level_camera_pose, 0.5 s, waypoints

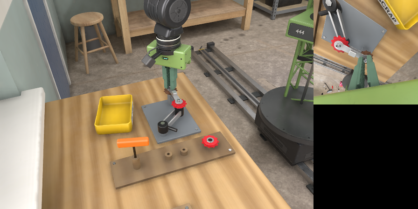R 11 454 672, 0 100 0, -88 0 47, 9. Camera 517, -4 60 80, 100 7 0
R503614418500600500412500547009

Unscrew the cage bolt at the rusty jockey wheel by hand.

R503614418500600500406500467000
